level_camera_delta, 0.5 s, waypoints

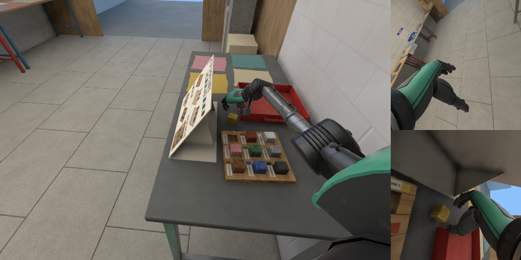R 191 522 687, 22 91 35, -87 2 49, 54, tips 15 12 124, 23 81 126, 6 82 125, -10 40 66, -21 39 59. L -578 241 106, 0 100 0, 42 0 -91, 96, tips 15 12 123, 21 -106 124, 4 -106 125, -13 -107 122, -28 -104 102. Base. Head -25 42. Camera 593, 1 69 72, 100 -1 0

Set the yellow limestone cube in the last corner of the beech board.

R498533498500500499510t500495500i500505499m500505500r500501499l501500500 L500500500 B500500500
